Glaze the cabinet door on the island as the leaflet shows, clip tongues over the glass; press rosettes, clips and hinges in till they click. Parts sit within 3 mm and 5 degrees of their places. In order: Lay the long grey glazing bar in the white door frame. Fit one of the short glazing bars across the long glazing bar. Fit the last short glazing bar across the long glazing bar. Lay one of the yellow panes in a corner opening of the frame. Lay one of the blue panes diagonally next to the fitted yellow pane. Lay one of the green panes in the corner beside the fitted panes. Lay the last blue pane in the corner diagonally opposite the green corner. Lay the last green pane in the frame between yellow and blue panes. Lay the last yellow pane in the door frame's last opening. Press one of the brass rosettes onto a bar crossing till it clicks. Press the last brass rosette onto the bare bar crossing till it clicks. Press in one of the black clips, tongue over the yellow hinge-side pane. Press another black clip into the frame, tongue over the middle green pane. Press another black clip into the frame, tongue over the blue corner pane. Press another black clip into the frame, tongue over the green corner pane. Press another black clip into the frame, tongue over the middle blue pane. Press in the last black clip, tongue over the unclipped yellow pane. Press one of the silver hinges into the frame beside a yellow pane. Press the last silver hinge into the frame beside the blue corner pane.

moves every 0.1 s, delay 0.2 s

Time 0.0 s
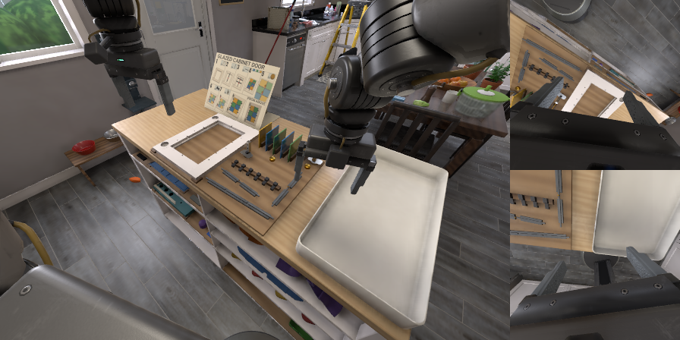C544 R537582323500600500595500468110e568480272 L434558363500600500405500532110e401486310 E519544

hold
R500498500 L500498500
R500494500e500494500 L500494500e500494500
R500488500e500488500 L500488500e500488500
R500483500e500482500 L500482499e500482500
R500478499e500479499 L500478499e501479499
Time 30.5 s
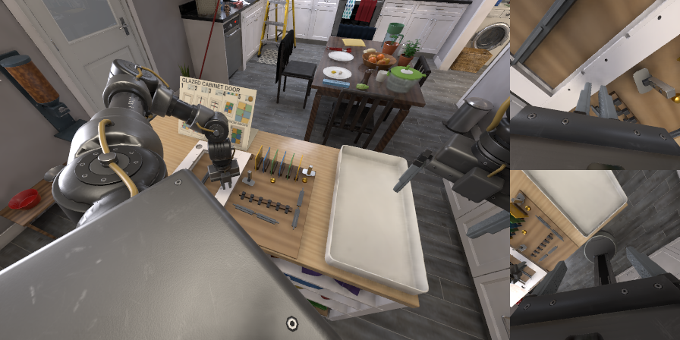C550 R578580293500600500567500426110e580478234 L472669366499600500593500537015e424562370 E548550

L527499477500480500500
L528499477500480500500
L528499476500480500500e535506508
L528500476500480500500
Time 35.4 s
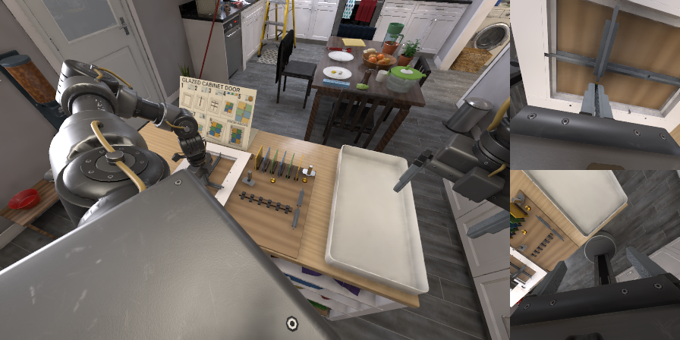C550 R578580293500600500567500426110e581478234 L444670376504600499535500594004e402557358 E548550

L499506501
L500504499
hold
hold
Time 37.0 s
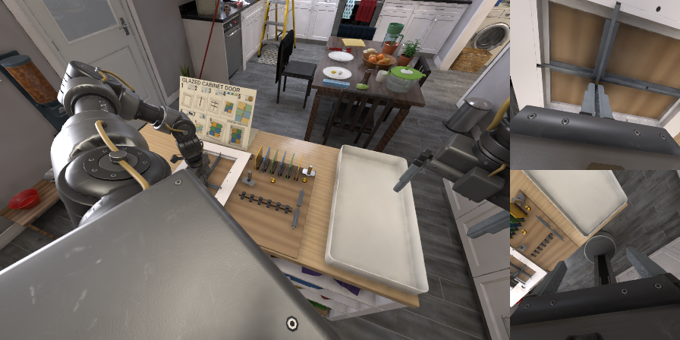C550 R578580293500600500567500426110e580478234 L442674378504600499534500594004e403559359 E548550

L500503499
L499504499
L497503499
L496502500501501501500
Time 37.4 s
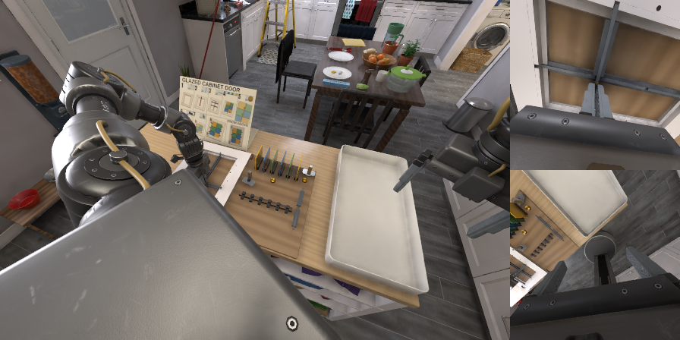C550 R578580293500600500567500426110e581478234 L442675378505600498535500594004e404559359 E548550

hold
L499501500501499501500
L500501501500498501500
L500500502500498501500
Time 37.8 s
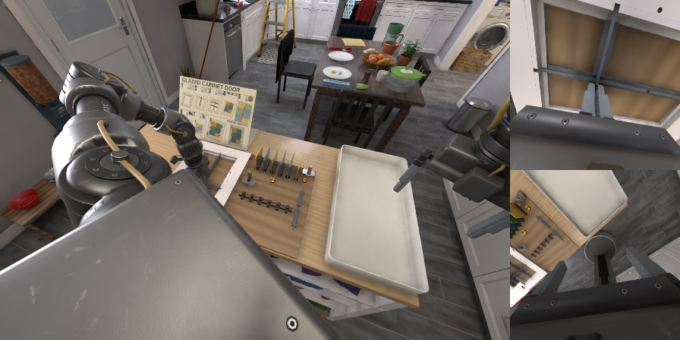C550 R578580293500600500567500426110e580478234 L441676378504600499535500594004e404559359 E548550

L501500503500498501500
L501500502
L502501501501500500500
L503501500
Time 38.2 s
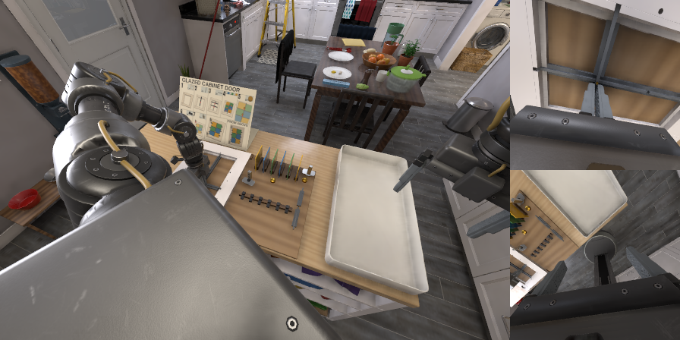C550 R578580293500600500567500426110e580478234 L442676378503600498534501594004e405560360 E548550

hold
L502500501500500500500
L500501501
L499501501
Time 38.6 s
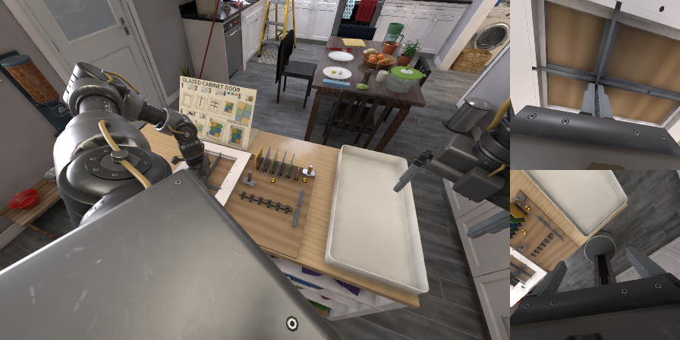C550 R578580293500600500567500426110e581478234 L442677378503600499534500594004e405560360 E548550

L498501500
L499501499
L499501498500500501500
L500501498501500501500
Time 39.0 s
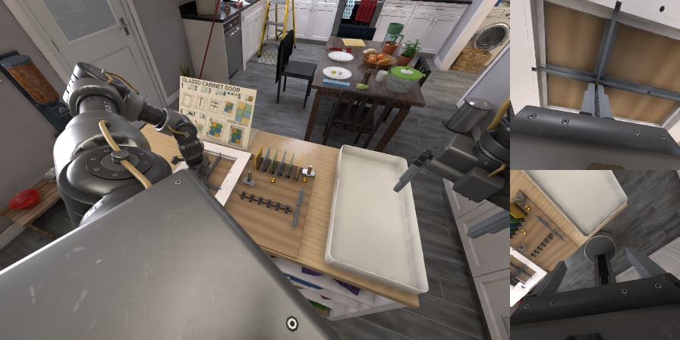C550 R578580293500600500567500426110e580478234 L442677378503600499534500594004e405560360 E548550

L501502500501500502500
L501503500
L501502500500500501500
L501501500
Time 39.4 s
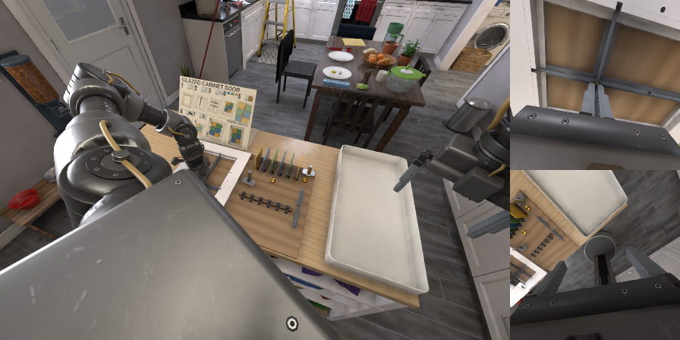C550 R578580293500600500567500426110e580478234 L442678378501600500534500594004e406561361 E548550

hold
hold
L501501500500500500511
hold
hold
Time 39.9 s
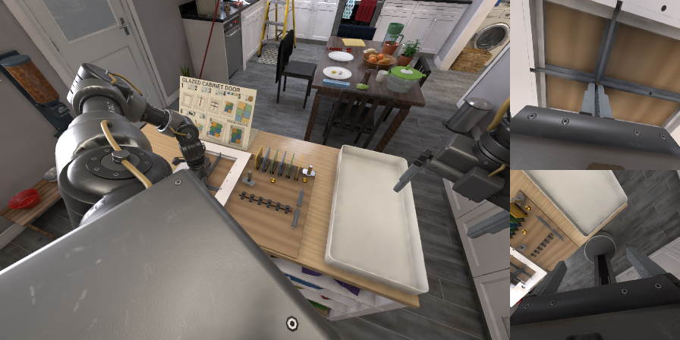C550 R578580293500600500567500426110e581478234 L442678378501600500534500594004e406561361 E548550

hold
hold
hold
hold
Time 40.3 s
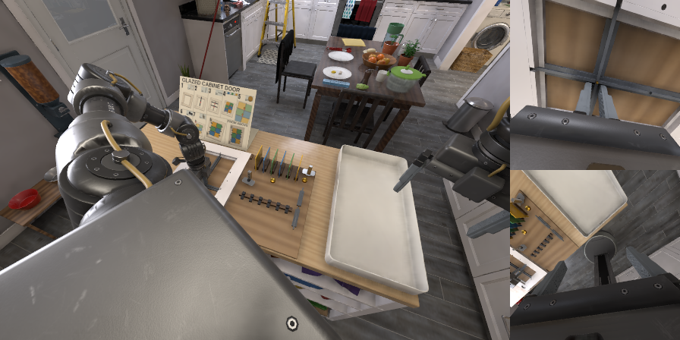C550 R578580293500600500567500426110e580478234 L442678378501600500534500594015e406561361 E548550

L499493500
L502486499500501500500
L513484496500506500500
L526487492500511500500
L536491488500516500500
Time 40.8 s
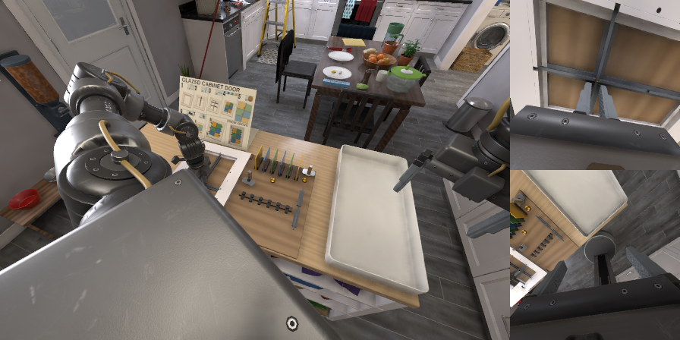C550 R578580293500600500567500426110e581478234 L443675377501600500536500593015e405559360 E548550

L542494487500518500500e524503515
L544496486500520501500
L543496487500520500500
L542497486500519500500
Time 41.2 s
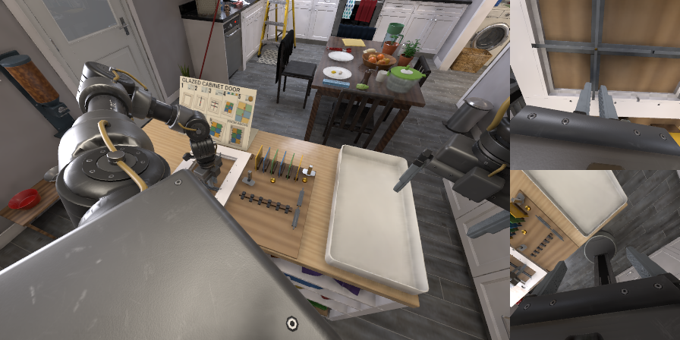C550 R578580293500600500567500426110e580478234 L461671372500600500560500580015e414561366 E548550

L543497486500519500500
L543497486500519500500
L543497486500519500500
L543497486500519500500e545502511
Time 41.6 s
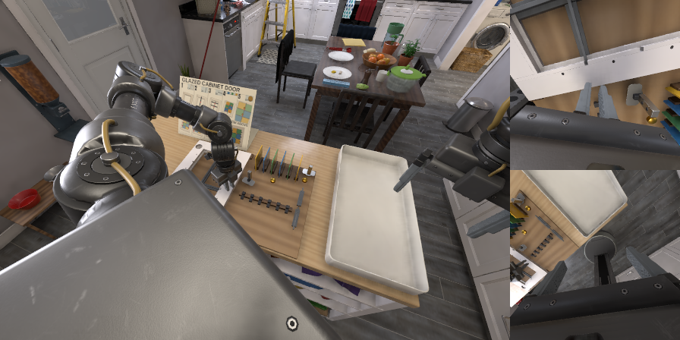C550 R578580293500600500567500426110e581478234 L476670367500600500578500563015e430564372 E548550

L543497486500520500500
L543497486500520500500
L542498486500519500500
L542497486500519500500
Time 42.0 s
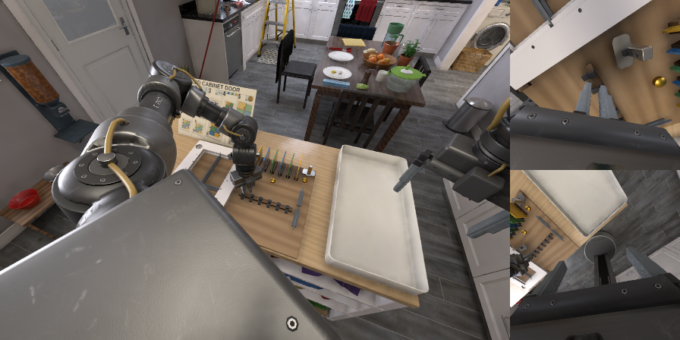C550 R578580293500600500567500426110e580478234 L497668360500600500594500534015e448565375 E548550

L543497486500519500500
L543497486500519500500
L542498486500519500500
L543498486500519499500e545498493
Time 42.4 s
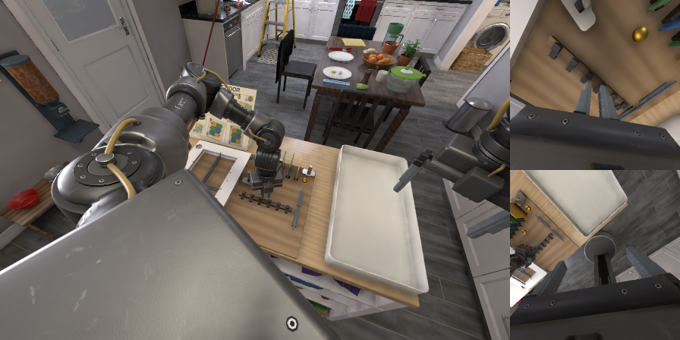C550 R578580293500600500567500426110e580478234 L513668355500600500599500510015e468566375 E548550

L542499487500519499500
L539501488500518500500
L535503488500516500500
L526507491500512500500
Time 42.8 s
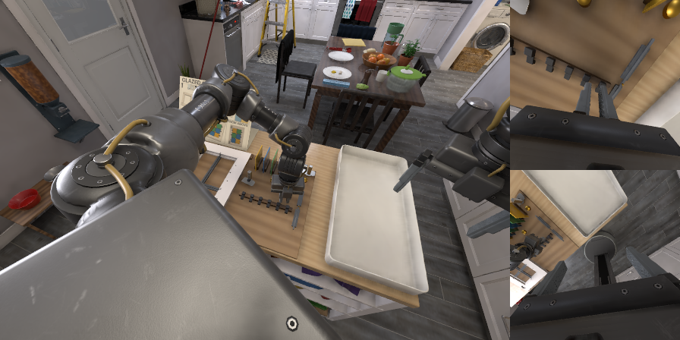C550 R578580293500600500567500426110e580478234 L531667349500600500598500482015e486566372 E548550

L516510495501508500500
L507509498
L502507499
hold
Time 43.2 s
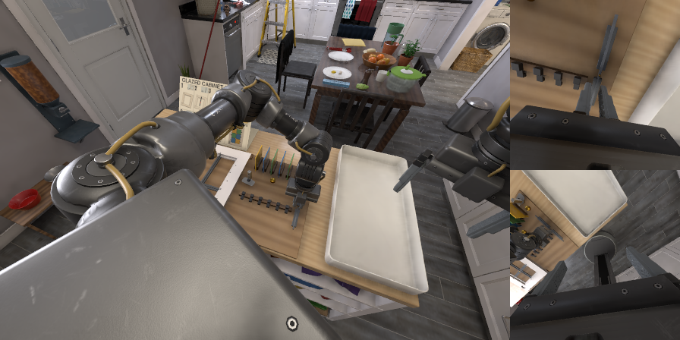C550 R578580293500600500567500426110e580478234 L540670346500600500594501466015e494569368 E548550

L500502500
hold
hold
hold
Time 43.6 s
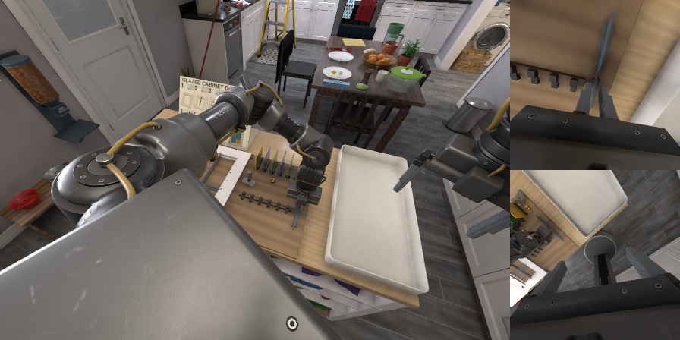C550 R578580293500600500567500426110e581478234 L541672346500600500594500466015e495570368 E548550

hold
L500504500
L500508500
L501512500
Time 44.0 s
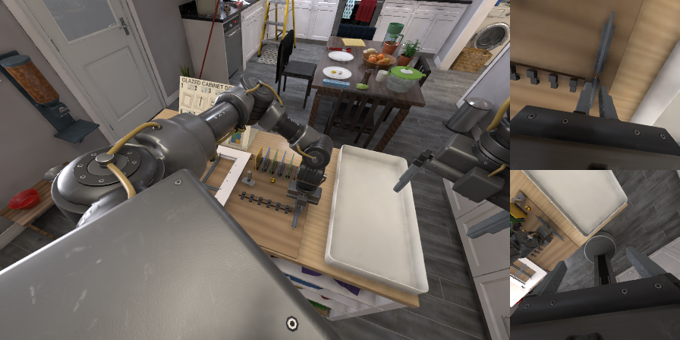C550 R578580293500600500567500426110e581478234 L541673346500600500594500466015e495570368 E548550

L501512501
L501510501
L500506500
hold
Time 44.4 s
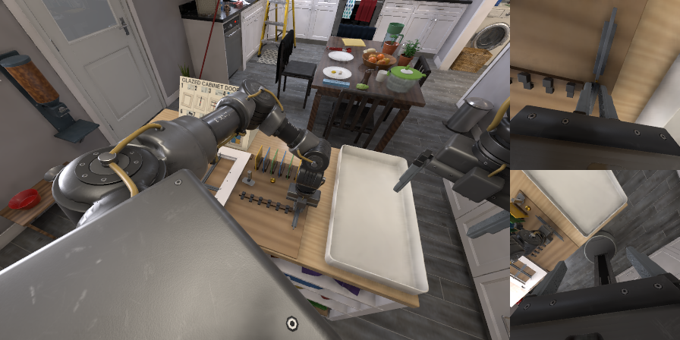C550 R578580293500600500567500426110e580478234 L541677346500600500594500466015e495573367 E548550

L500500500
L500500500500499499485
hold
L500500500499500500500
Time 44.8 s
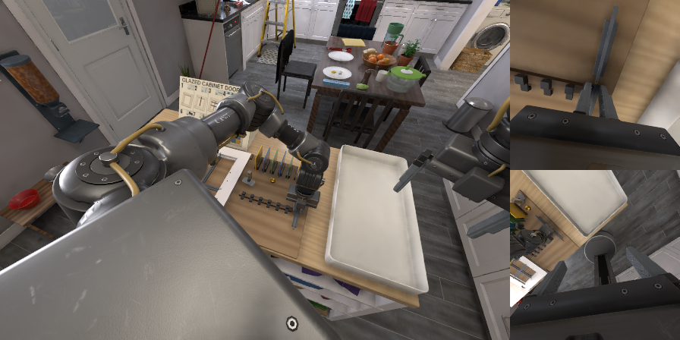C550 R578580293500600500567500426110e580478234 L541678346500600500594500467015e495574367 E548550

hold
hold
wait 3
L500493500
L500484500
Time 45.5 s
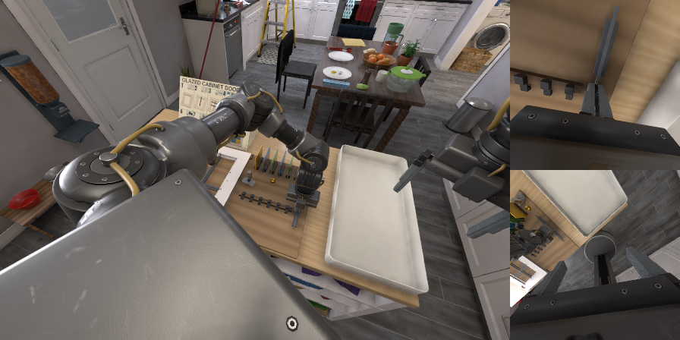C550 R578580293500600500567500426110e580478234 L541678346500600500594500467004e495574367 E548550

L496474502500498500500
L490468505500496500500
L479467512500490501500e477475513
L468472518500484501500
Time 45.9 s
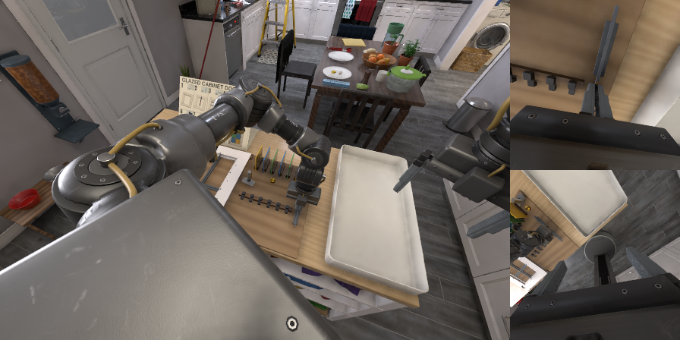C550 R578580293500600500567500426110e580478234 L539668348501600500595499470004e491568370 E548550

L462481522499481500500
L460489524499481500500
L459495524499481501500
L459498524499480500500
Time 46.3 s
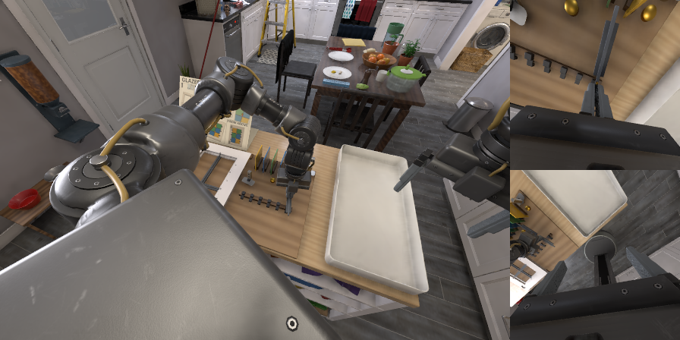C550 R578580293500600500567500426110e580478234 L527659355501600499600499491004e474561375 E548550

L460498523499480500500
L460498523500480500500e456493501
L460498523500480500500
L460498523500481500500
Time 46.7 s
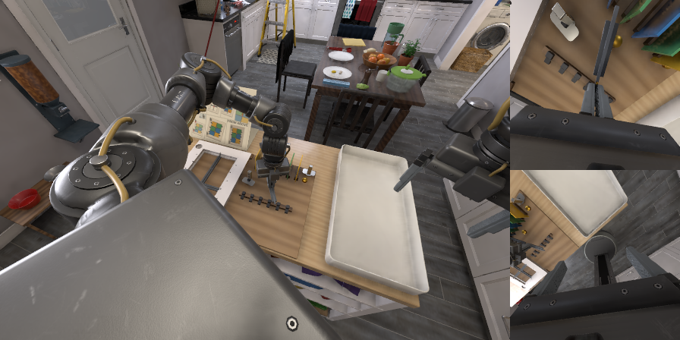C550 R578580293500600500567500426110e580478233 L510658365501600498598500521004e455559377 E548550

L460498523499481500500
L460499523499481500500
L460499524500480500500
L461498523500480500500
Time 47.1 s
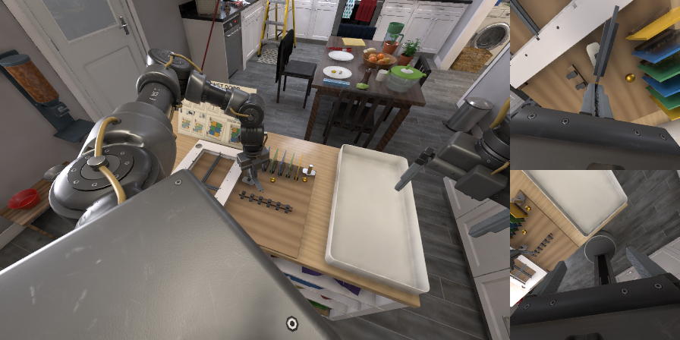C550 R578579293500600500567500426110e580478233 L492657375502600498588500548004e437557374 E548550

L461498523500481500500
L460498523500481500500e472495490
L460499523500480500500
L460501524500480500500
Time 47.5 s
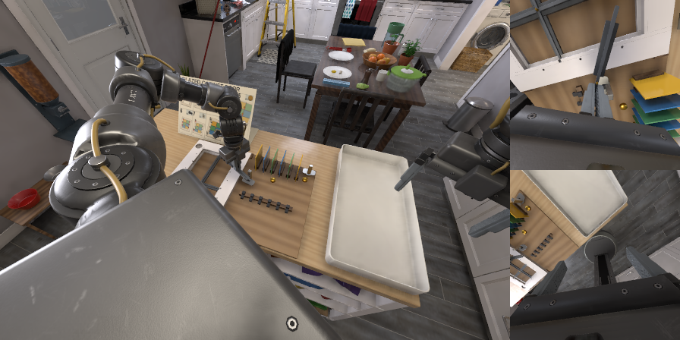C550 R578579293500600500567500426110e580477233 L476656385503600498571499571004e422556370 E548550

L460507523500481500500
L462513522500482500500
L469521518500485500500
L479526513500489500500
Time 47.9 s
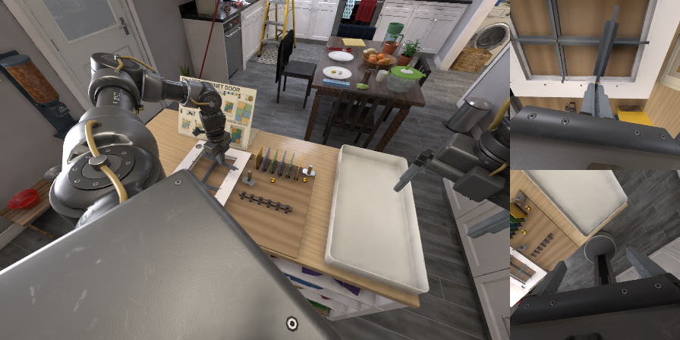C550 R578579293500600500567500426110e580478234 L459659395503600498547500588004e414557366 E548550

L489526507501494500500
L496521503
L499514500
L500508499500500500500
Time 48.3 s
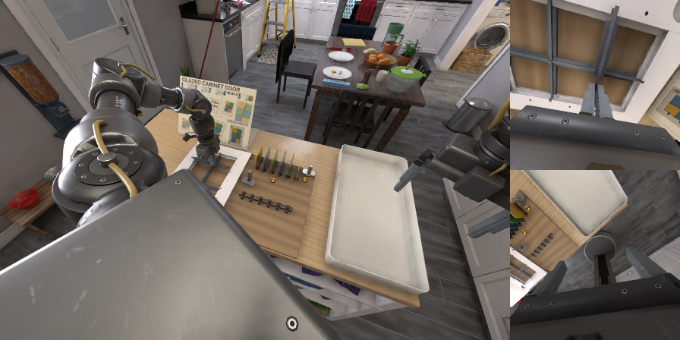C550 R578579293500600500567500426110e580478233 L451669400504600499535500594004e416561366 E548550

L500504499
hold
hold
hold
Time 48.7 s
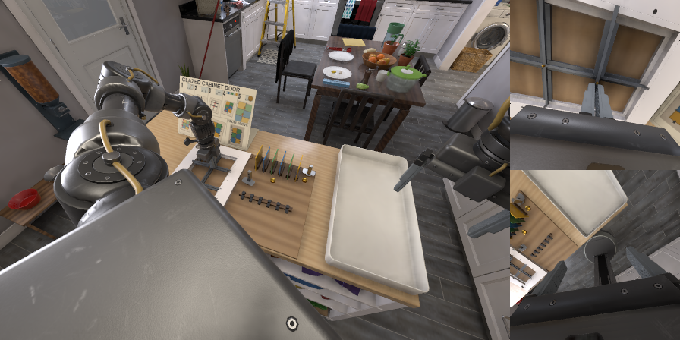C550 R578579293500600500567500426110e580478234 L450673400504600499535500594004e417562367 E548550

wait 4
L500501500
L500503500500499499500
L500504500
L501502501
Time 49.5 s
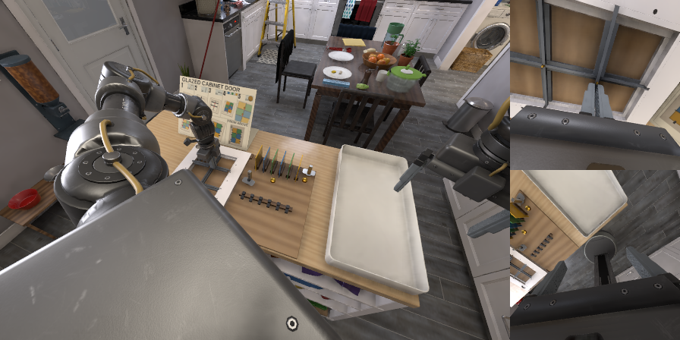C550 R578579293500600500567500426110e580478234 L450673400504600499534500594004e417562367 E548550

L502501502500501500500
L502501502500502500500
L500502501
L500503500500501499500
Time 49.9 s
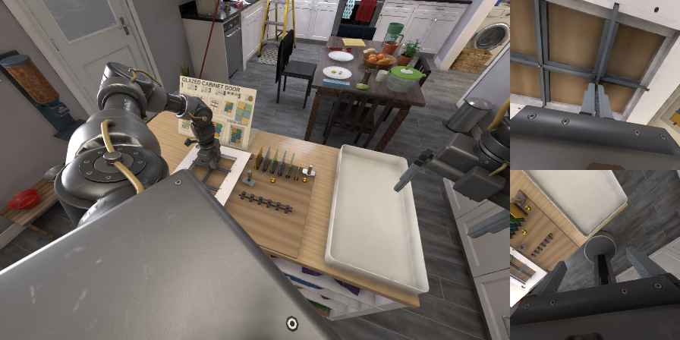C550 R578579293500600500567500426110e580478234 L451674401504600499535500594004e418562367 E548550

L498504499
L496503500
L495502500500500501500
hold
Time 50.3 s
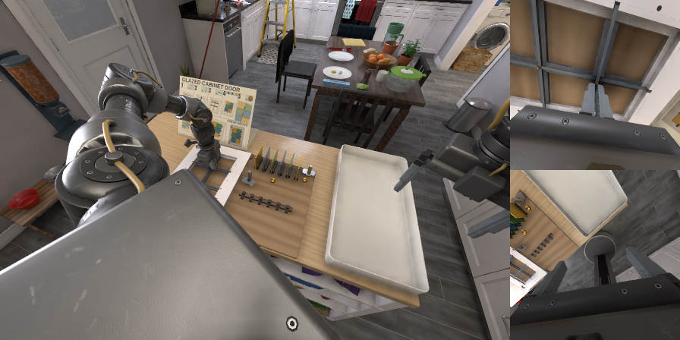C550 R578579293500600500567500426110e580478234 L450675400505600499535500594004e418563367 E548550

L498501500501499502500
L499501501
L499501502500498501500
L500501503500497501500
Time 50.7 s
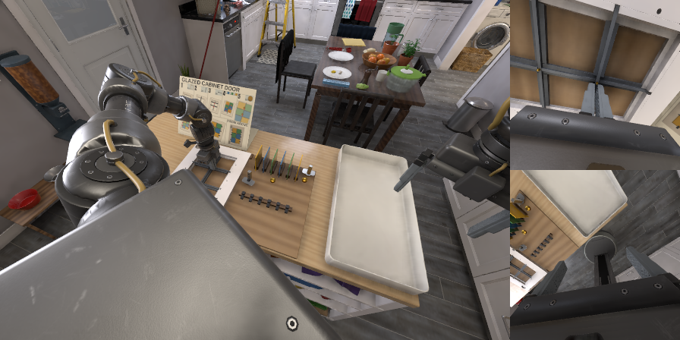C550 R578579293500600500567500426110e580478234 L449675401504600499535500594004e418563367 E548550

L500501502
L501502501501500501500
L502502500501501501500
hold
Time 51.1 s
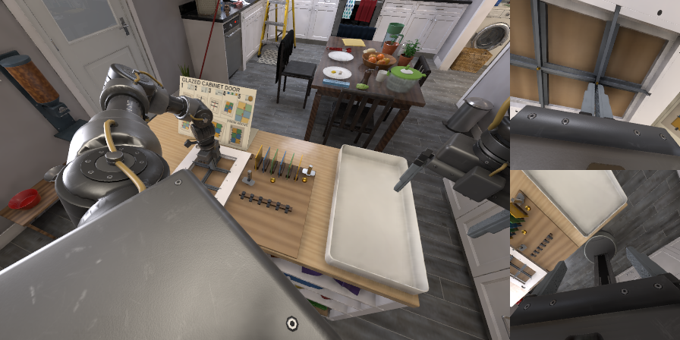C550 R578579293500600500567500426110e580478234 L450676401503600499534500594004e419563368 E548550

L502501500
L500501501
L498501500
L498501499
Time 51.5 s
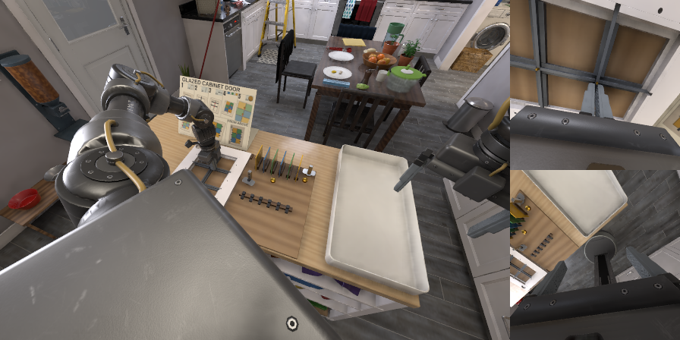C550 R578579293500600500567500426110e580478234 L450676401502600499534500594004e419564368 E548550

hold
L499500498
L500501499500500501500
L500503499500500502500
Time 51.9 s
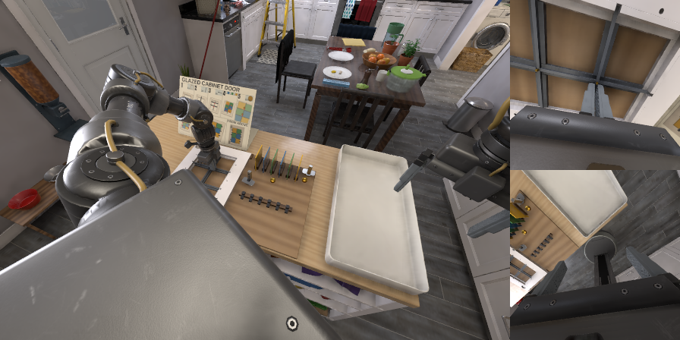C550 R578580293500600500567500426110e580478233 L450677400502600500534500594004e419564367 E548550

L501504500
L501502500501500501500e504500502
Le502496501
L500500500500500500500
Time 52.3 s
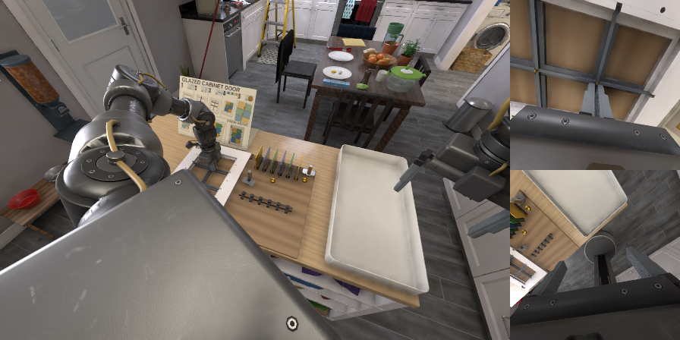C550 R578580293500600500567500426110e580478234 L450678400500600500534500594004e420564368 E548550

hold
L500500500
L500500500500500500511
hold
hold
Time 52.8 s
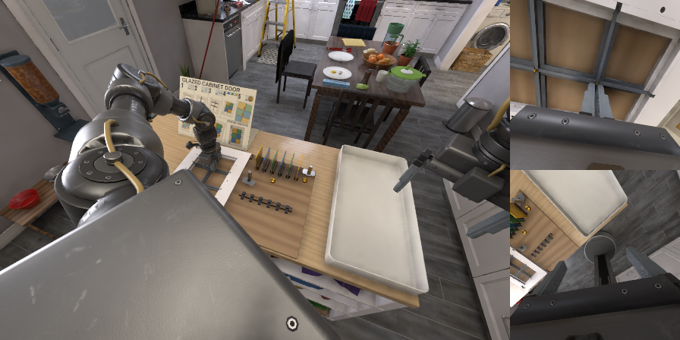C550 R578580293500600500567500426110e580478234 L450678400500600500534500594004e421564368 E548550

hold
hold
hold
L500492500
L501484500500501500500
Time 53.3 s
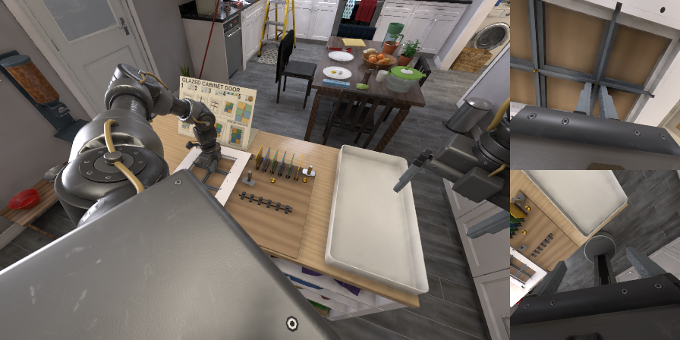C550 R578580293500600500567500426110e580478234 L450678400500600500534500594015e421564368 E548550

L508482501500506500500
L515483501500512500500
L520485502500517500500
L521488503500518500500
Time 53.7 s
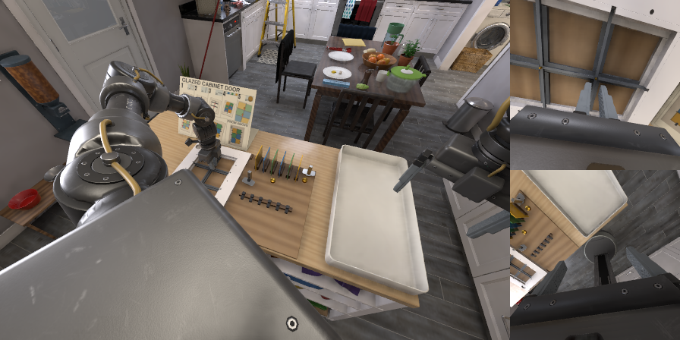C550 R578580293500600500567500426110e581478234 L452672401500600500540500592015e420561368 E548550

L522489504500518500500
L522489503500518500511
L522489503500518500500
L521490503500518500500
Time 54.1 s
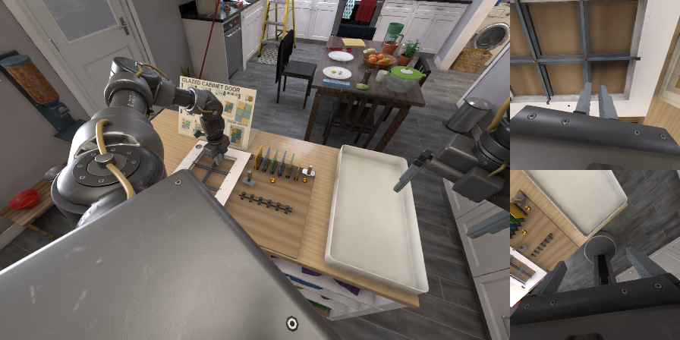C550 R578580293500600500567500426110e580478234 L461667402500600500562500578015e425560370 E548550

L521491503500518500500
L522491503500518500500
L522490503500518500500
L522490503500519500500
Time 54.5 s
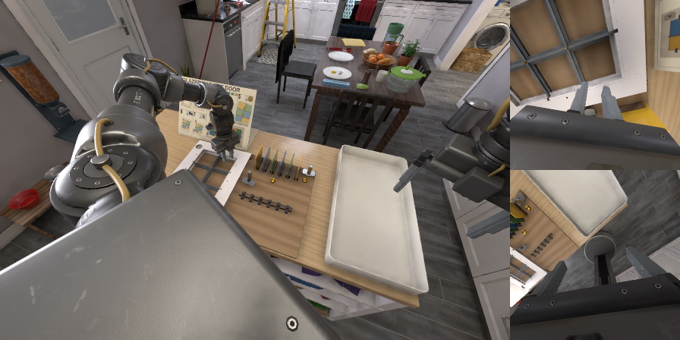C550 R578580293500600500567500426110e580478234 L470663403500600500581500559026e431559373 E548550

L521491503500518501500
L521491503500518500500
L522490503500518500500e518491503
L522490503500518500500
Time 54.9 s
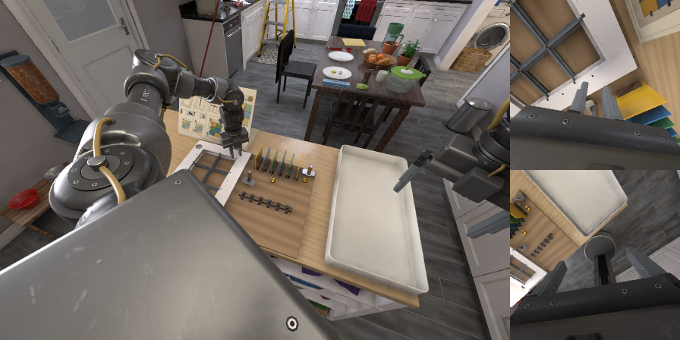C550 R578580293500600500567500426110e580478234 L479659405500600500594500535026e438557375 E548550

L521490503500518500500
L521491503500518500500
L522491503500518500500
L522492503501518500500
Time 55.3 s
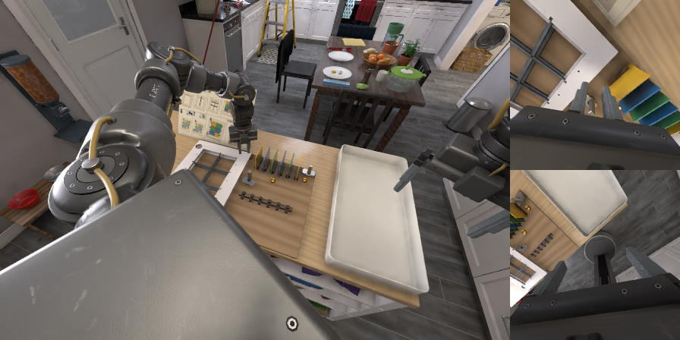C550 R578580293500600500567500426110e580478234 L490654406500600500600500505026e446554376 E548550

L521492503500518500500
L521493503500518500500
L519496503500516500500
L516500502500514500500
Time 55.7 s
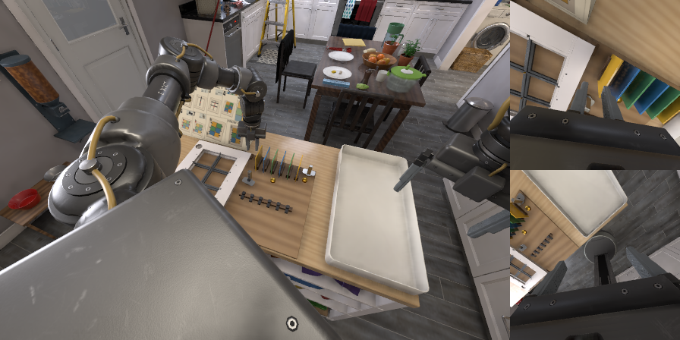C550 R578580293500600500567500426110e580478234 L497651408500600500598500481026e455552377 E548550

L509503501500508500500
L503505500
L500504500
hold
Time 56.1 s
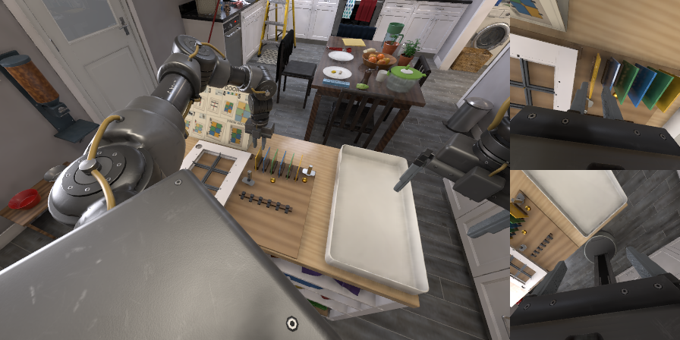C550 R578580293500600500567500426110e580478234 L503651408500600500594500465026e460552377 E548550

hold
L500500499
hold
hold
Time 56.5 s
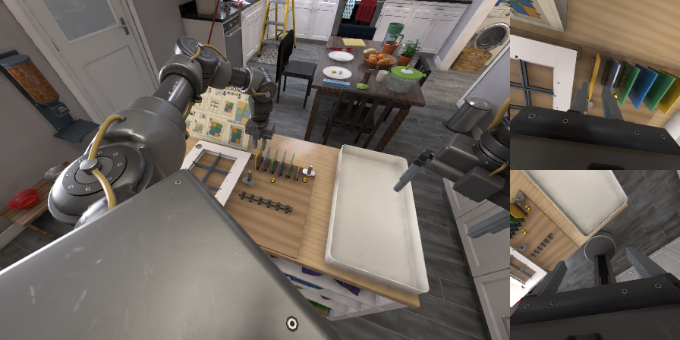C550 R578580293500600500567500426110e580478234 L503652409500600500594500466026e460552377 E548550

hold
L499505502
L499511503
L500516502
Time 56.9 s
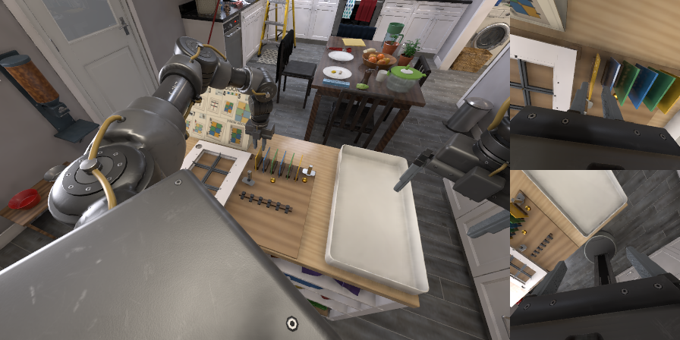C550 R578580293500600500567500426110e580478234 L503654409500600500594500466026e460553377 E548550

L500516501
L500513501
L500508500
hold
